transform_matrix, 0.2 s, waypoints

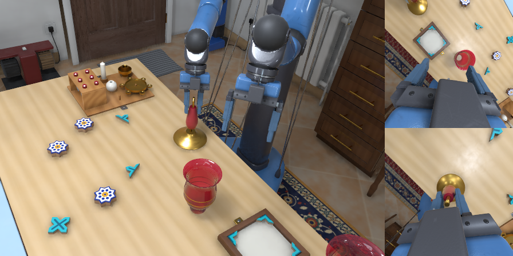R 407 140 128, 18 29 -94, 84 -54 -1, 31. L 485 464 314, 26 22 -94, 64 -77 0, 94. Base. Camera 972 897 843, -46 -61 -64, -83 55 7
right matrix: 0.511 0.840 0.180 0.407 0.790 -0.542 0.288 0.140 0.340 -0.005 -0.941 0.128; gripper: 0.031
left matrix: 0.719 0.643 0.264 0.485 0.604 -0.766 0.222 0.464 0.345 0.000 -0.939 0.314; gripper: 0.094
base: 0.000 0.000 0.000

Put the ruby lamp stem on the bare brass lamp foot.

right matrix: 0.510 0.841 0.182 0.407 0.789 -0.542 0.290 0.140 0.342 -0.004 -0.940 0.112; gripper: 0.027
